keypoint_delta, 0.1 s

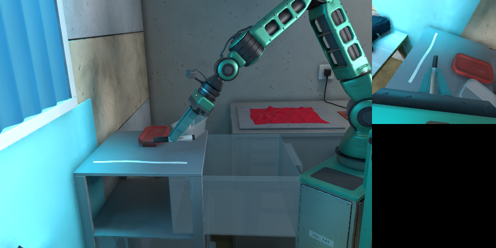R -56 349 982, -64 76 -8, -13 0 99, 16. Camera 626, -1 30 95, 100 5 0

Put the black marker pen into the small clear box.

R505476537506500490503500457
